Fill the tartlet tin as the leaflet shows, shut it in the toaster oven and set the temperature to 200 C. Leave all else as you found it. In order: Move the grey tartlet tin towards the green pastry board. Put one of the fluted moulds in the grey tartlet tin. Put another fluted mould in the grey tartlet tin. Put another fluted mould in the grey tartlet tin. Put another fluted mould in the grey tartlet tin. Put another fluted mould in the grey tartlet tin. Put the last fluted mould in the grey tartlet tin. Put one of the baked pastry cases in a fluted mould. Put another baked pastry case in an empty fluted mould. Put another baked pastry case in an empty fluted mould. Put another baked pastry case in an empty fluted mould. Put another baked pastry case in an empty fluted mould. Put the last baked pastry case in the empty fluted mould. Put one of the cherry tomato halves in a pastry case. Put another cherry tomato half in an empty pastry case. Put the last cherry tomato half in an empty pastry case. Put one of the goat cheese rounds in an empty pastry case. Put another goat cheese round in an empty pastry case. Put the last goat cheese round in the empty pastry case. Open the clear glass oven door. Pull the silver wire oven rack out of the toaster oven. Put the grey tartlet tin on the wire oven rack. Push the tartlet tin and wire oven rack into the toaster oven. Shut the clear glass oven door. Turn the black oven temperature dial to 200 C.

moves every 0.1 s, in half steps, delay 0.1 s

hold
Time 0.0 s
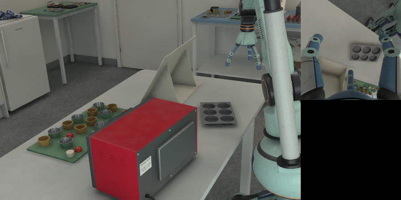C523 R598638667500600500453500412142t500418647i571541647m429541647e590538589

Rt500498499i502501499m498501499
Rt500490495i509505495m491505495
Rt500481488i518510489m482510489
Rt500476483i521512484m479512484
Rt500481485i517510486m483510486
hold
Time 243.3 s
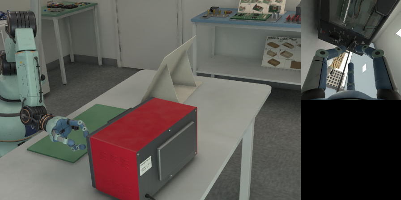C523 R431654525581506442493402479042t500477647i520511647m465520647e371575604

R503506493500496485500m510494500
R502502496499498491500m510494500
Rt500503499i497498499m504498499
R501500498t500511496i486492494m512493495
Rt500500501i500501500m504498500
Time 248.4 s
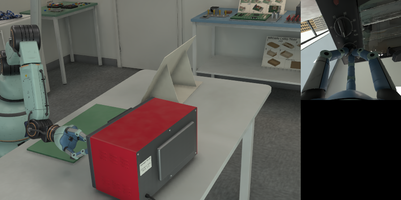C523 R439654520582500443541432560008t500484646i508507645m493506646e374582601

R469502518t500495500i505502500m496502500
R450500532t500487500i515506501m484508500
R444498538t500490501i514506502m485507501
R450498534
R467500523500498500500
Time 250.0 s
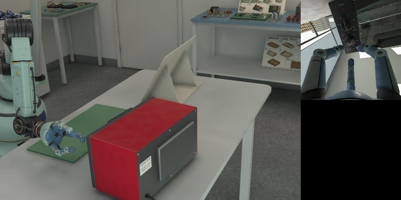C523 R425655529583500444541431560040t500472647i524514646m476514646e368576602

done
